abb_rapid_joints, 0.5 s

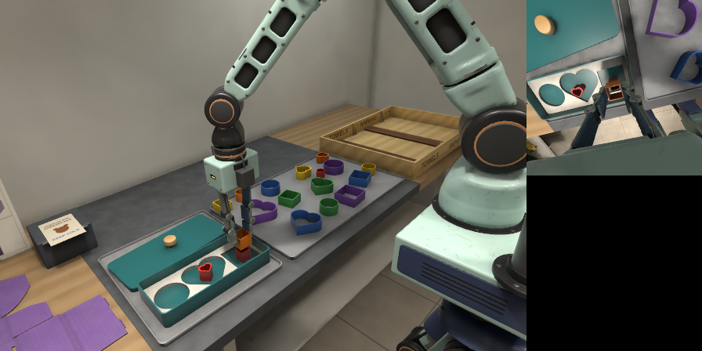R joints -23 31 13 111 -11 40 44, 409 250 85, -1 -1 -100, -1 -100 1, 31. Torso joints 400. Base. Camera -110 632 535, 67 -60 -44, -68 -73 -6
MoveAbsJ [-22.7,31.3,13.4,110.8,-11.5,39.8,43.8], vmax, fine, tool0;
g_MoveTo 30.8;
Set_torso [400.0];
Set_base [0.0,0.0,0.0];

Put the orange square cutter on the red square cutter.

MoveAbsJ [-22.8,31.9,13.4,111.1,-11.5,38.8,43.8], vmax, fine, tool0;
g_MoveTo 21.2;
